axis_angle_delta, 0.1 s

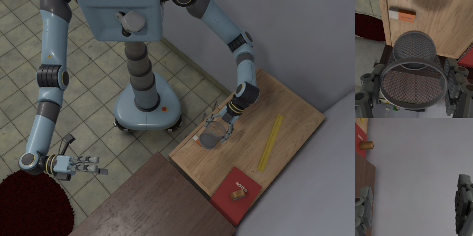R 688 -23 331, 8 100 -1, 0 1 100, 104. L 500 375 154, 38 -43 -82, 63 77 -11, 79. Camera 845 211 1139, -38 1 -92, 0 100 1

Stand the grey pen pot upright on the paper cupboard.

right position: 0.1 -0.1 -0.1
left position: -3.0 4.3 -2.2; rotation: 0.70 0.69 0.16 9.3; gripper: 5.9
